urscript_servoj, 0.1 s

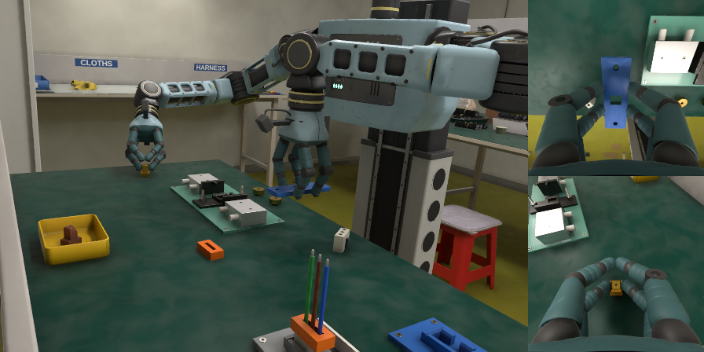R joints -15 63 12 96 112 -67 17, 453 -359 41, 37 69 -63, 88 -47 0, 0, tips 19 -7 131, 19 6 132, -19 15 131, -19 -15 131. L joints 85 43 -86 119 -93 92 -24, 393 116 97, 0 0 -100, -16 -99 0, 28, tips 18 22 131, 19 -22 131, -19 -22 131, -19 22 130. Torso joints 638. Base. Camera 934 649 319, -63 -73 -27, -77 64 6
servoj([-0.2620, 1.1033, 0.2011, 1.6682, 1.9580, -1.1685, 0.2907]) # right
rq_move(255) # right
set_thumb([0.019, -0.007, 0.131]) # right
set_index([0.019, 0.006, 0.132]) # right
set_middle([-0.019, 0.015, 0.131]) # right
set_ring([-0.019, -0.015, 0.131]) # right
servoj([1.4775, 0.7583, -1.4994, 2.0814, -1.6263, 1.6123, -0.4135]) # left
rq_move(191) # left
set_thumb([0.018, 0.022, 0.131]) # left
set_index([0.019, -0.022, 0.131]) # left
set_middle([-0.019, -0.022, 0.131]) # left
set_ring([-0.019, 0.022, 0.130]) # left
set_torso([0.638])
set_base([0.000, 0.000, 0.0000])

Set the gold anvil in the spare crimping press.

servoj([-0.2630, 1.1031, 0.2021, 1.6686, 1.9580, -1.1685, 0.2905]) # right
set_thumb([0.019, -0.005, 0.129]) # right
set_index([0.019, -0.001, 0.128]) # right
set_middle([-0.019, 0.007, 0.128]) # right
set_ring([-0.019, -0.007, 0.128]) # right
servoj([1.4784, 0.7584, -1.4986, 2.0821, -1.6252, 1.6133, -0.4129]) # left
rq_move(225) # left
set_thumb([0.018, 0.007, 0.126]) # left
set_index([0.019, 0.003, 0.120]) # left
set_middle([-0.019, 0.002, 0.121]) # left
set_ring([-0.019, -0.001, 0.122]) # left
set_base([0.000, 0.000, -0.0002])
